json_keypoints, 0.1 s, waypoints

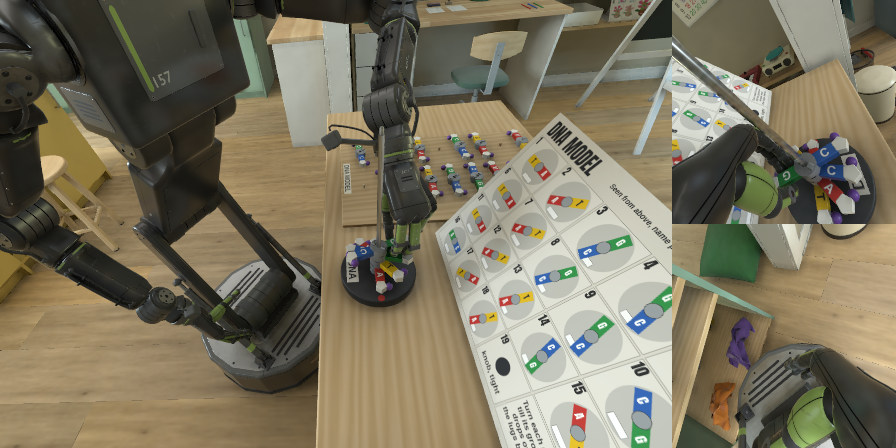R 121 -144 545, 10 87 -48, 43 -47 -77, 96, tips 15 -12 123, 21 106 124, 4 106 125, -13 107 122, -28 104 102. L 492 13 888, -4 -8 -100, -78 63 -2, 19, tips 15 -31 124, 24 -65 126, 6 -65 125, -10 -43 56, -22 -42 51. Base. Camera 620 -332 1307, -41 57 -71, 85 52 -8
{"right": {"points": [108.8, -248.6, 602.7, 96.1, -116.6, 589.8, 145.8, -171.5, 500.5], "thumb": [15.0, -12.1, 123.1], "index": [21.1, 105.7, 124.2], "middle": [4.0, 106.3, 125.3], "ring": [-12.5, 106.7, 121.6], "little": [-28.1, 104.4, 102.2]}, "left": {"points": [496.0, 22.9, 1007.5, 476.5, 25.2, 887.6, 506.6, 0.7, 888.5], "thumb": [14.7, -31.3, 124.3], "index": [23.7, -65.2, 125.9], "middle": [6.3, -65.1, 125.4], "ring": [-10.4, -43.1, 56.2], "little": [-22.1, -41.6, 50.7]}, "base": [0.0, 0.0, 0.000]}

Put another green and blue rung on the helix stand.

{"right": {"points": [108.6, -248.6, 602.8, 96.0, -116.5, 589.8, 145.7, -171.6, 500.6]}, "left": {"points": [495.7, 21.9, 1010.0, 473.2, 26.5, 889.9, 509.7, -3.1, 891.1], "thumb": [14.7, -24.6, 124.3], "index": [23.6, -69.5, 125.9], "middle": [6.3, -69.3, 125.4], "ring": [-10.4, -40.8, 63.7], "little": [-21.2, -39.3, 57.1]}, "base": [0.1, 0.1, 0.000]}
